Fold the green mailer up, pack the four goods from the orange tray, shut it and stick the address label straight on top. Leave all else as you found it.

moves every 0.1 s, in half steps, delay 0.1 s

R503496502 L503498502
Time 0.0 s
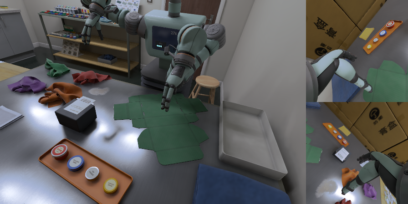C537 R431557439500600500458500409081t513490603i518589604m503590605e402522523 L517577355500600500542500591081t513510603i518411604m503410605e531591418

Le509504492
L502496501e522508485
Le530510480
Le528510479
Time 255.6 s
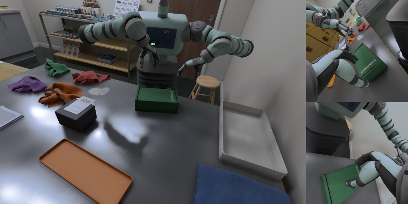C537 R492580427486599491586517549052t513509605i518573605m504574606e418551452 L544589419502600500600498498066t513500605i518422606m503422605e621557459

R425516483481498530500t500505500i500490500m500489500 L486510501497500480500t500496500
R426516484481498530500t500503500i500495500m500495500 Lt500492500i500504500m500504500
R426518484482498531500t500501500m500499500 Lt500501500i500500499m500501500
R426518484482498531500t500506499i500496499m500499499 Li500499500
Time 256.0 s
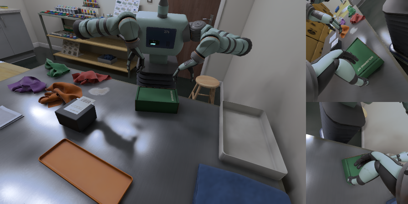C537 R474584422464590476578543546034t513516605i518563606m504563606e412547457 L542592418515599499599485498056t513494605i518425605m503425605e618556456

R426518484481498530500t500500499i500498500 Lm500498500
R425518483481498530500t500505499i500495499m500496499 Lm500499500
R424520485482498531500t500498500i500501500m500499500 L499496502
R425520483482498531500
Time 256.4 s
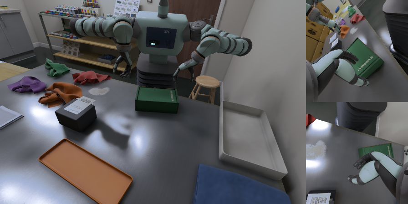C537 R457589417445575464564566539028t513519604i518559605m504561605e406547461 L542592418514599499599486498061t513497605i518423605m503424605e618556456

R426522484481498530500t500498501
R431528484481498530500e482530515
R441548483482498531500
R454570483483498530500
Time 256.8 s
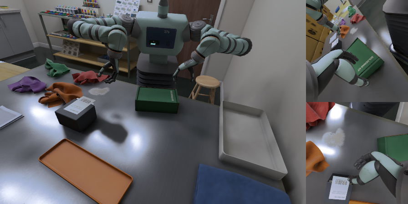C537 R440595413430554453546584529032t513517605i518561605m504561605e402553465 L542592418514599499599486498061t513498605i518423605m503424605e618556456

R468584487483498527500
R481582489486498522500
R491548495490498513500
R499514502
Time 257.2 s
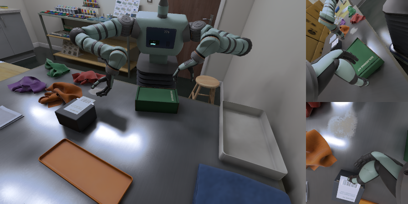C537 R433612409422535448529594520031t513517605i518561605m504561605e402564465 L542592418514599499599486498061t513498605i518423605m503424605e618556456

hold
hold
hold
hold
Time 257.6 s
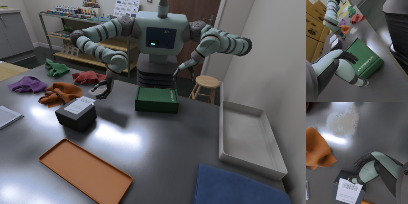C537 R433613409422534447528594519031t513517605i518561605m504561605e402564465 L542591418514599499599486498061t513498605i518423605m503424605e618556456

R503496499 L500498500
hold
hold
R499496497 L501498503
R489496475
